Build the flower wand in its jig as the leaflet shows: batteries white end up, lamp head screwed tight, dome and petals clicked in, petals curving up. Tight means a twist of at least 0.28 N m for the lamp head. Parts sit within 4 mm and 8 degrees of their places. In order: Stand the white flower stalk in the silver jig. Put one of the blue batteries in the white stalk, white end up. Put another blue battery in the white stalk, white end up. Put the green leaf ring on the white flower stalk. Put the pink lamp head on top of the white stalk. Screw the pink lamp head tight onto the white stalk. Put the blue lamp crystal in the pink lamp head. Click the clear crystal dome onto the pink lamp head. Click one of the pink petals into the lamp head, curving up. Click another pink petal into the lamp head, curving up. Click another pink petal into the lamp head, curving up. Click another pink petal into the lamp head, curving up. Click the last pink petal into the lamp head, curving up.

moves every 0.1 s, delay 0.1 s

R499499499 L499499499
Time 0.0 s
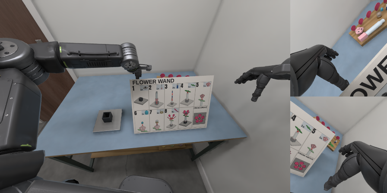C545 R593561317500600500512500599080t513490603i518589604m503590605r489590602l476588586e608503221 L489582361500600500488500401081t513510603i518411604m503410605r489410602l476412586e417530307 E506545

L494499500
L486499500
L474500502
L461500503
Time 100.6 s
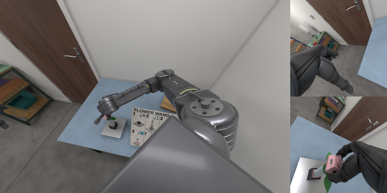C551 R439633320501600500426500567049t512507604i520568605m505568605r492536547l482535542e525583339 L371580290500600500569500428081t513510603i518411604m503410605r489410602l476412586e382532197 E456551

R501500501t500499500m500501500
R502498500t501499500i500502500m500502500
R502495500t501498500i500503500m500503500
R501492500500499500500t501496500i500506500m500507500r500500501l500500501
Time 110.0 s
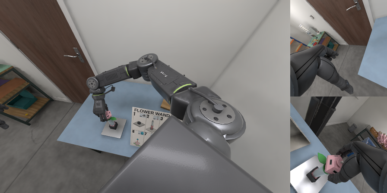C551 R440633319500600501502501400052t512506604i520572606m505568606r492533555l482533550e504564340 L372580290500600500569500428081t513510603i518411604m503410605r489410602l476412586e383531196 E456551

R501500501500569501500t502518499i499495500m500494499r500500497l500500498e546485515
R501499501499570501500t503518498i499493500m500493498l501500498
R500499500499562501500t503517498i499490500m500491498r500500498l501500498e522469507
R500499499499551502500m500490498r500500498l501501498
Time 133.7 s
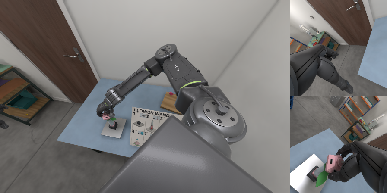C551 R439634320500600500401500515047t513509605i521570605m505568605r492534548l482534544e524560345 L372580290500600500569500428081t513510603i518411604m503410605r489410602l476412586e382531196 E456551

R500499500501528501500
R501499500500529501500e488513496
R501499500500530501500e483507496
R501499500500529500500
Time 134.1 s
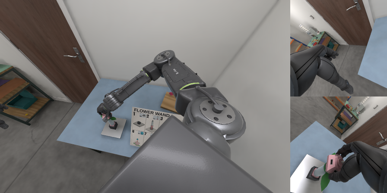C551 R439635320500600500411500546047t510509604i522570605m506568605r492534548l482534544e521565344 L372580290500600500569500428081t513510603i518411604m503410605r489410602l476412586e382531197 E456551

R501499501501525500500
R501499501501520500500t512538488r500501499l500501499
hold
Rt516539488i494480496
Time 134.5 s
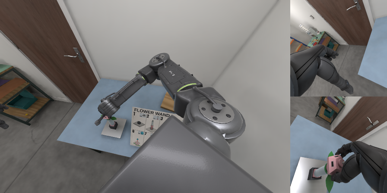C551 R439635320500600500426500568046t505510604i523569605m506569605r492535547l482535543e517567343 L372580290500600500569500428081t513510603i518411604m503410605r489410602l476412586e383531197 E456551

hold
Rt518539488r499501500
hold
Rt518540487
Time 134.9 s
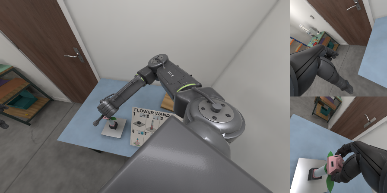C551 R439635320501600501428500569047t507509604i523569605m506568605r492536547l482535543e517567343 L372580290500600500569500428081t513510603i518411604m503410605r489410602l476412586e383531197 E456551

Rt514529494i496485498m499486497
R502499501500501500500t504509500i498496500m500496500
R502499501500499500500t499500500i500501500m500501500
R502499501500495500500t499499500i500501500m500501500
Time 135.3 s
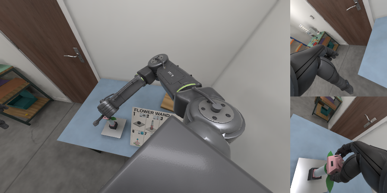C551 R439635320501600501427500569048t507508604i523569605m506569606r491536547l482535543e517567343 L372580290500600500569500428081t513510603i518411604m503410605r489410602l476412586e383531197 E456551

R501499500500493500500t501499500i500502500m500502500
R501499500500493500500t501499500i499503500m500502500
R501499499500494500500t502494500i499506500m500506500r500500501l500500501e501495501
Rt504490500i498511500m499510500r501498503l500499503
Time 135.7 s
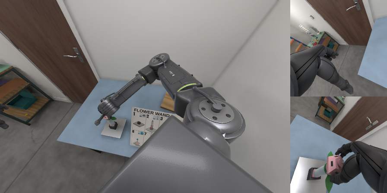C551 R439635320501600501422500563053t507506604i523572605m507572606r491536547l482535543e518566344 L372580290500600500569500428081t513510603i518411604m503410605r489410602l476412586e383531197 E456551

R501498499t505491500i498511500m499510500r500498506l501497504
Rt504496500i498505500m499505499r500499503l500499503
R501496500i499499500r500500502
R501493499i499497500r500500502l500500501
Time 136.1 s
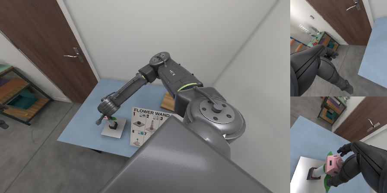C551 R439634320501600501421500561073t511497604i521583605m506581606r492534552l482533546e518565344 L372580290500600500569500428081t513510603i518411604m503410605r489410602l476412586e383531197 E456551

R501487499t501501500l500500502
R501481499
R501477499r500500502
R501476499l501500501
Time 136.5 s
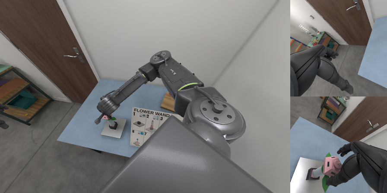C551 R439631320501600501421500561070t512498604i520580606m505581605r492534553l481533548e519563344 L372580290500600500569500428081t513510603i518411604m503410605r489410602l476412586e383531197 E456551

R501480499
R501486499r500500501
Rl500500501
R501498500
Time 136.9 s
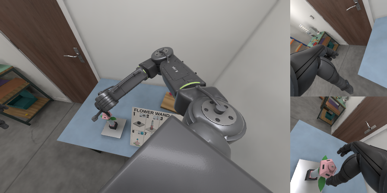C551 R439624320501600501421500561070t512498604i520580606m505581605r492534555l482533549e520560345 L372580290500600500569500428081t513510603i518411604m503410605r489410602l476412586e383531197 E456551

Rl500499501
hold
Rt500502500m500499500
R504499502497502500500t500507500i500495500m500493500
R510499507492505499500t500513500i500489500m500488500e514496503
R518500515484511499500t500513500i500489500m500488500e527496504
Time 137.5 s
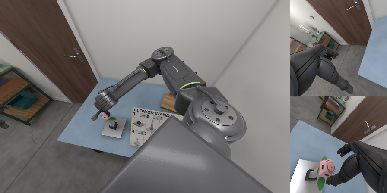C551 R439623320501600500421501562066t513501604i520579606m505579605r492534556l482533550e520560345 L372580290500600500569500428081t513510603i518411604m503410605r489410602l476412586e383531197 E456551

R527501523476516499500t500512500i500489500m500488500e540495504
R534502528470521499500t500504500i500491500m500495500
R539503531467525500500t500503500i500495500m500495500
R543505531466528502500t500503500i500496500m500497500
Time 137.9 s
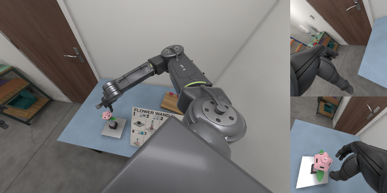C551 R447624326500597476432518571038t513514604i520565606m505565605r492534556l482533550e532558346 L372580290500600500569500428081t513510603i518411604m503410605r489410602l476412586e383531197 E456551

R545506530466529504500t501508499i500495499m500495499r500500499l500500499
R547508529467530506500t500501500i500499500m500499500r500499500l501500500
R549510528469531506500t500507499i500496499m500496499r500500499l500500499
R553511527471532507500t500498500i500502500m500501500r500500501l501500500
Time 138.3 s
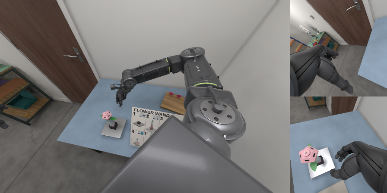C551 R463626336479577440459549577029t513519604i520560605m505561605r492533555l482533550e557560341 L371580290500600500569500428081t513510603i518411604m503410605r489410602l476412586e382531196 E456551

R555512525473533507500
R558513523476534507500t500496501m500502501l500500501
R561514520478535505500
R564514518481536504500
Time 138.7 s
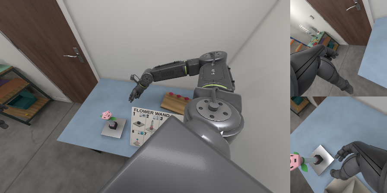C551 R480629344448553433483570569032t513517604i520562605m505562605r492534556l482533550e575559333 L371580290500600500569500428081t513510603i518411604m503410605r489410602l476412586e382531196 E456551

R566514516483536503500
R568513514485536501500r500500499
R570512512487536499500
R571512510488535497500e531483469
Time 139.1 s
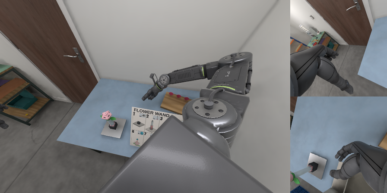C551 R499633350424540449504582558032t513517605i520562605m505562605r492534556l482533550e585555325 L371580290500600500569500428081t513510603i518411604m503410605r489410602l476412586e382531197 E456551

R572511509490534496500e528486468
R572510507490533494500e523485469
R573509506491532492500
R573509506492530490500
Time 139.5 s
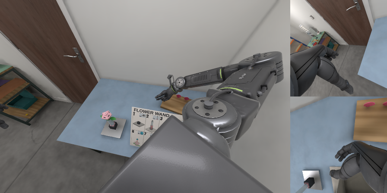C551 R523637354410538479528587540032t513517605i520562605m505562605r492534555l482533550e595550314 L371580290500600500569500428081t513510603i518411604m503410605r489410602l476412586e382531197 E456551

R573508506492527488500
R573508507492524485500
R573508507491522482500
R573509507490520479500
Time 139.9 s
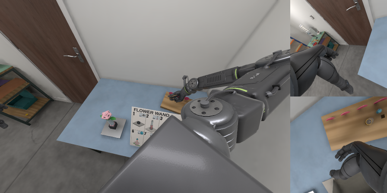C551 R551641358414551506551584515032t513517605i520562605m505562605r492534555l482533550e598541307 L371579290500600500569500428081t513510603i518411604m503410605r489410602l476412586e382531197 E456551

R571510507489517477500
R570512507488515474500
R568514508488514472500e489504519
R564517508487513469500
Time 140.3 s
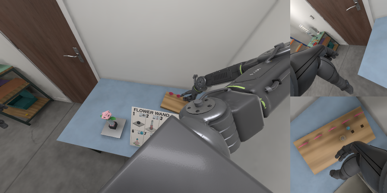C551 R573644360430570514570571495032t513517605i520562605m505562605r492534555l482533550e596538309 L371579290500600500569500428081t513510603i518411604m503410605r489410602l476412586e382531197 E456551

R560520509487513466500
R553523508487512464500
R544526508488512463500
R532529506490510465500
